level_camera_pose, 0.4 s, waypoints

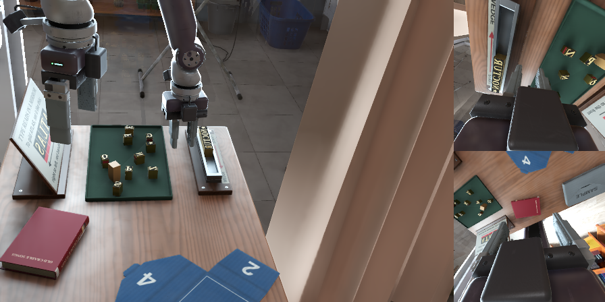R -185 397 669, 0 100 0, -13 0 -99, 94. L -32 639 1018, 1 100 0, -95 1 -32, 31. Base. Camera 1485, 6 54 84, 99 -12 0
R454599417500600500487500401094 L492660504501600500405501468031 B500500500

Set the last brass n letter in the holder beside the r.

L466663502500600500415500447031
